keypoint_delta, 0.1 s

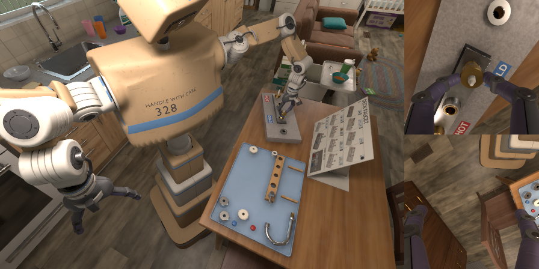R -247 499 173, 0 100 0, 83 0 56, 126, tips 0 -74 146, 0 74 147. L 472 803 860, 0 100 0, -93 0 -37, 29, tips 0 24 146, 0 -22 146. Base. Camera 1663, -2 76 65, 100 2 0

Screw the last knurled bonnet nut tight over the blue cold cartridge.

R500500500t500500500i500500500 L499505501515499505487499494t500483495i500525490 B500500500
